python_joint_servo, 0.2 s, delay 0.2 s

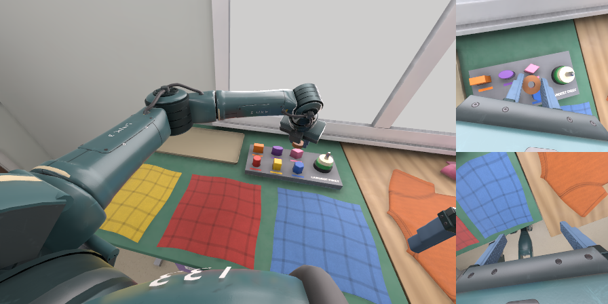R joints 106 69 -89 131 -76 98 -117, 328 -257 965, 0 0 -100, 0 -100 0, 110. L joints 87 13 -88 75 -117 72 52, 617 3 903, 49 -10 -87, -23 -97 -1, 34. Torso joints 318. Base. Head 24 41. Camera 106 34 1253, 69 31 -66, 41 -91 0
right.servo_j([1.844, 1.205, -1.561, 2.282, -1.323, 1.707, -2.047])
right.gripper.move(0.110)
left.servo_j([1.523, 0.227, -1.528, 1.309, -2.037, 1.261, 0.910])
left.gripper.move(0.034)
torso.move(0.318)
base.move(0.000, 0.000, 0.000)
head.move(0.421, 0.720)

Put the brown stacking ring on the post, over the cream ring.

right.servo_j([1.844, 1.206, -1.561, 2.282, -1.322, 1.706, -2.048])
left.servo_j([1.515, 0.030, -1.506, 1.052, -1.974, 1.181, 0.673])
left.gripper.move(0.000)
